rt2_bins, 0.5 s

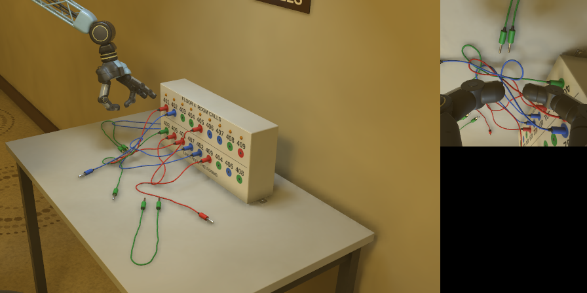R 619 189 170, 14 -24 -96, 95 31 6, 21, tips 0 -23 158, 30 124 157, 0 21 160, -30 125 157. Base. Camera 137 -1589 888, 40 81 -43, 90 -43 3

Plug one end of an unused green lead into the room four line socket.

0 120 140 72 127 128 80 220 128 128 128 128 128 128 128 128 128 128 128 128 128 128 128
